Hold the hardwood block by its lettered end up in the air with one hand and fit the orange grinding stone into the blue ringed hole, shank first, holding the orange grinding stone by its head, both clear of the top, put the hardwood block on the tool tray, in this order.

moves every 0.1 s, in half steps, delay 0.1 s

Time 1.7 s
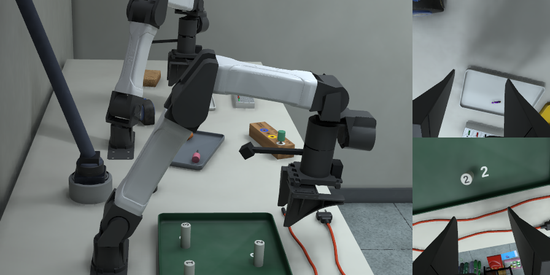C522 R541658544496600500493500600075 L473663771500600501493499600075

hold
L502500491500496500500
L505500476500490500475
L512500451500480500500
L523498424500470498500
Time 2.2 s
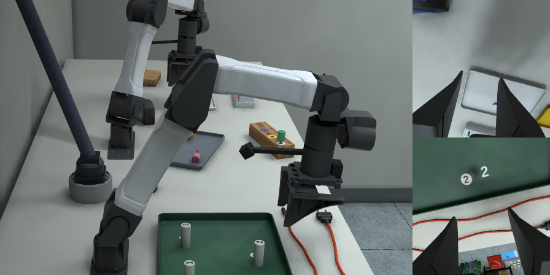C522 R541658544497600500493499600075 L474663768499600501489499599050

L531498400502460498500
L533500383502450500500
L534504368500444500500
L533508363500442498500
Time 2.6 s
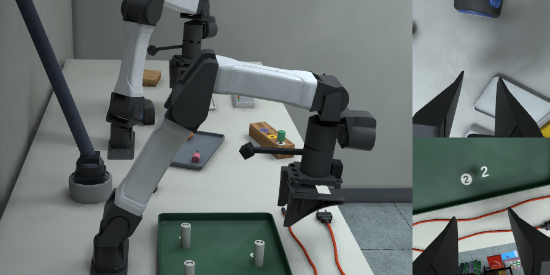C522 R541658544497600500493499600075 L479663749500600501462499593050

L531508363500442498500
L534504365500444500500
L537504370500444500500
L539508380502448500500
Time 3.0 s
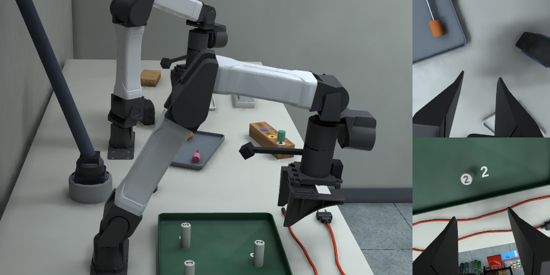C522 R541658544497600500493499600075 L486664722500600500431500572050

L532510397502454500500
L525510411500460500500
L513510436500470500500
L507508456502480500500
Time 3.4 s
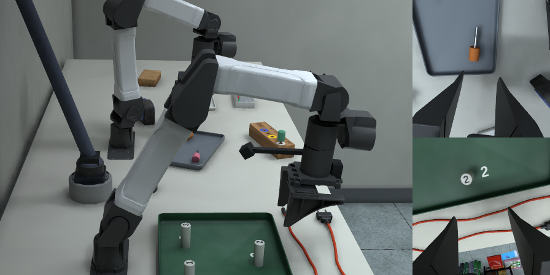C522 R541658544497600500493499600075 L491665703500600500413500549050

L503506473502490500500
hold
L501502496
hold
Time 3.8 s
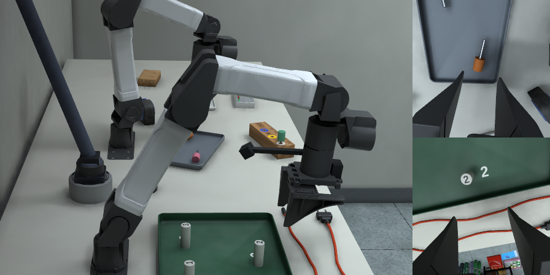C522 R541658544497600500493499600075 L492666699500600500410500543050

hold
L500506502
L502514502502500498500
L504526501504502497500
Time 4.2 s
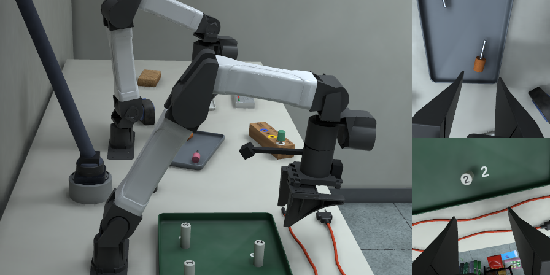C522 R541658544497600500493499600075 L492667699500600500410500543050

L503540504506502499500
L503550504506504499500
L503554504506504499500
L500552502
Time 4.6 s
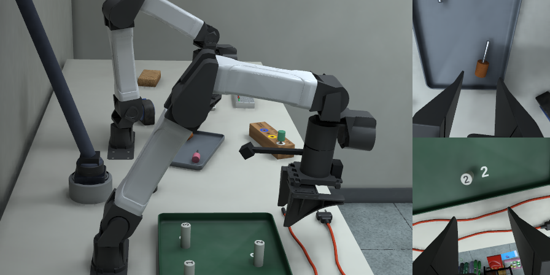C522 R541658544497600500493499600075 L493674699502600503411500545050

L500544502
L500532502
L500522500
hold
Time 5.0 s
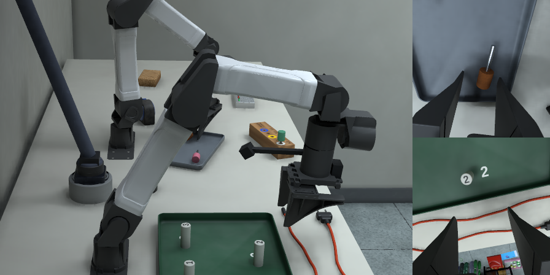C522 R541658544497600500493499600075 L493681700502600504411500545050

L498508500
L498504500502500500460
L498504500500500500460
L498504500500500500463
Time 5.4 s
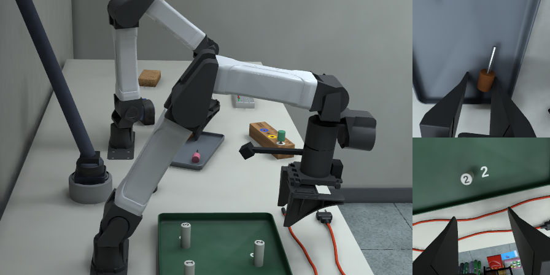C522 R541658544497600500493499600075 L493682700503600504411501545026

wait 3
L498494498
L498484498
L503466493
L509452484502502500500
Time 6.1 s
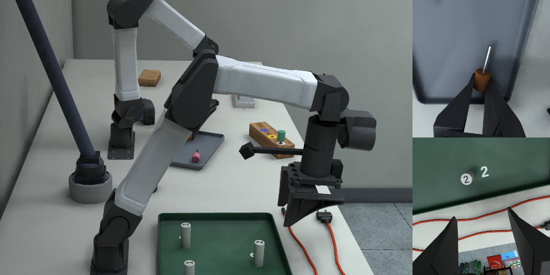C522 R541658544497600500493499600075 L493681699502600504411500545019

L514442460
L518442437500504498500
L520454410498504498500
L522468389498504500500
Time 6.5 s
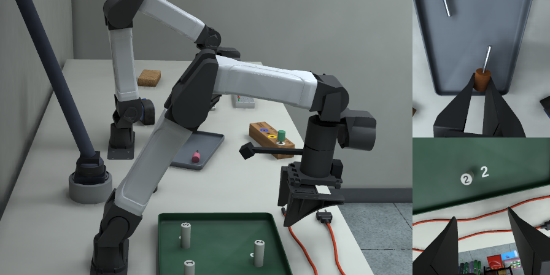C522 R541658544497600500493499600075 L495672692502600504411500546019

L519482374496506501500
L518488370496506501500
L516492368496506503500
L515494364499508504500
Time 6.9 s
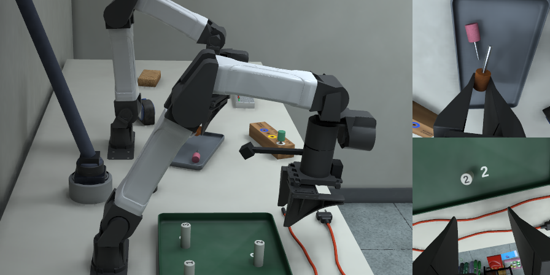C522 R541658544497600500493499600075 L500668670503600501413502548019

L510498367499508504500
L505504373
L501514384499506504500
L500526398
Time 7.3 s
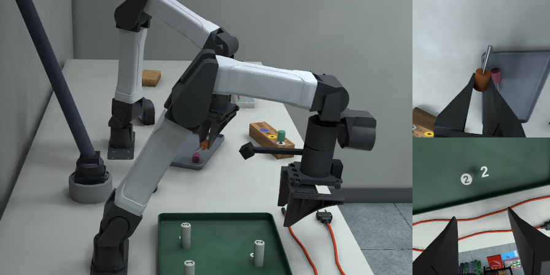C522 R541658544497600500493499600075 L503668644502600500414502551019

L498536419501504504500
L495544438
L496548462500502502500
L500546478
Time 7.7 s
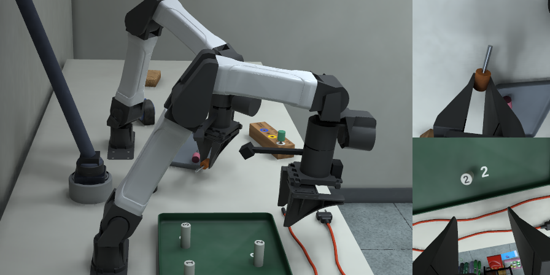C522 R541658544497600500493499600075 L503674628500600500416500553019

L498542490
L497536496
L496526499
L496516499
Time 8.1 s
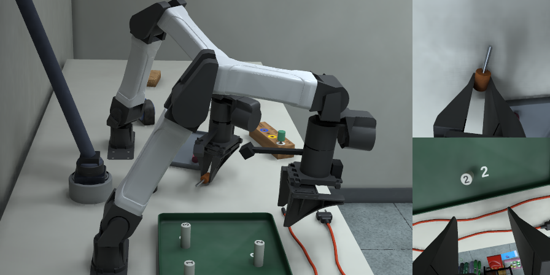C522 R541658544496600500493499600075 L503682626501600500416500554019

hold
hold
R495500507500498500500 L494510499500502502519
R491500516500494500475 L494506499
R484502532500488500500
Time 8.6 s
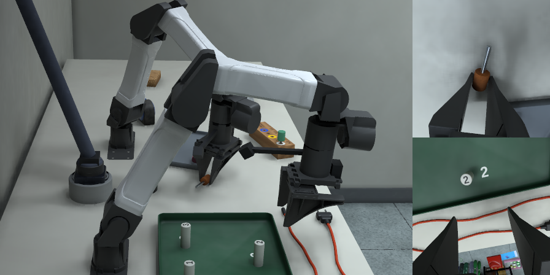C522 R540658545496600500492499600075 L502682626499600501416498555035

R478502551500482498500 L507506493
R469502570500478498500 L507498493
R463504579500474498500 L506488491
R460506584500474498500 L507466494495498497500
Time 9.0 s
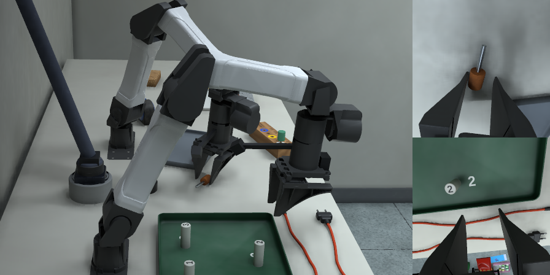C522 R536659555496600500481499598050 L502682627498600501416498554038

R458508586500472498500 L513444502495496497500
R460506586500472498500 L520430516496492499500
R462506585500472498500 L532428536494484501537
R464504585500474498500 L546440564492474502500
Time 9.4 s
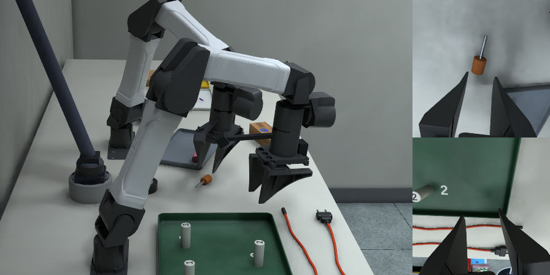C522 R529661571497600500463499593050 L504672628499600500414499552038

R466504583500474498500 L554454585493468504500
R466504584500472498500 L558468603491462504500
R468506584500472498500 L559478610489460504500
R467508586500472498500 L561486618488460502500
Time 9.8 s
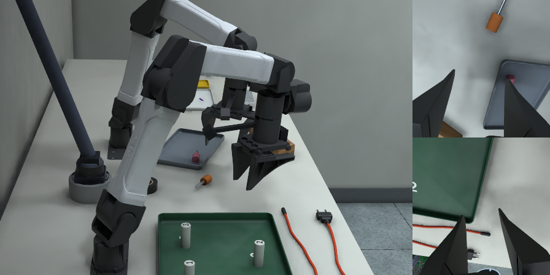C522 R522661587498600500447499585050 L514665645497600494405499532075

R467508586500472498500 L562490622488460502500
R463508587500472498500 L561496628488458502500
R463508587498474498500 L560500633486456503500
R461508581498474498500 L559500627488458502500
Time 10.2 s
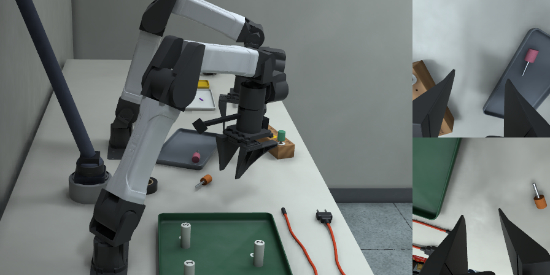C522 R515663604499600501433499574050 L527664669499599487400500506075

R461510577500474498500 L559498621488458500500
R461512569500476498500 L558498613487460498500
R463514561498480500500 L553500608487462498500
R470516551498482500500 L544502595490468500500
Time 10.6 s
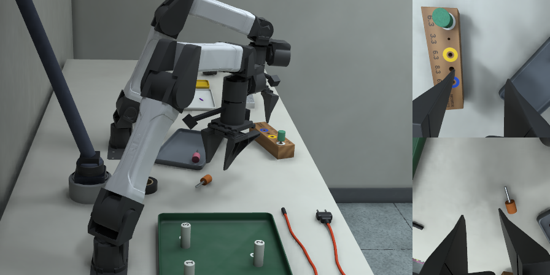C522 R508664618500600500422500562050 L538664692505598479402501480075

R475516540500484500500 L534500577492474500500
R482512530500488500500 L522498557494480499500
R488508521500492500500 L514498540496486501500
R495506513 L506500521498492500500
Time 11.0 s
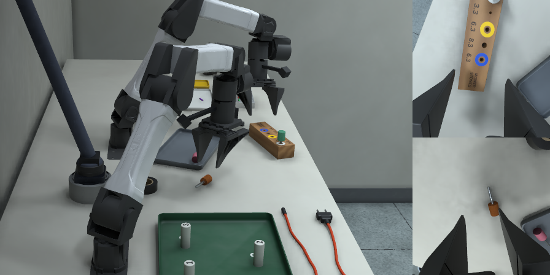C522 R504667625500600500417500556050 L544664706509597477406501465075

R497504505
R498502502
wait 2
R500502510500496500500
R500500520502494498500
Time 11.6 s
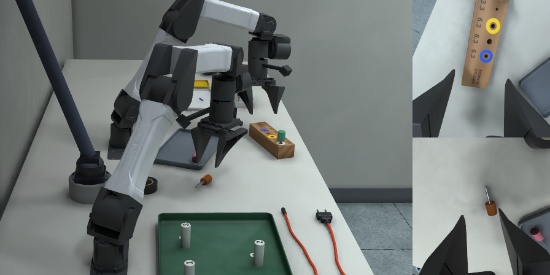C522 R504667626500600501416500555050 L544664707510597477407501464075

R502498528504494497500
R502498530504494497500
R502500530504494497500
R501502526502494498500
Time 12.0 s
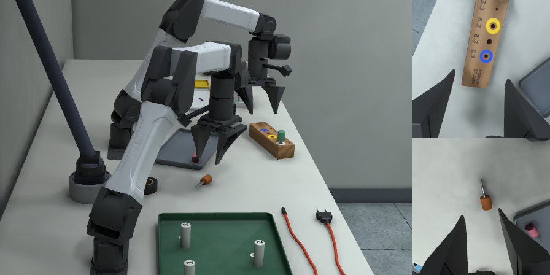C522 R504666630501600503415500552050 L544664707510597477407501464075

R499502516
R500502508500496500500
hold
hold
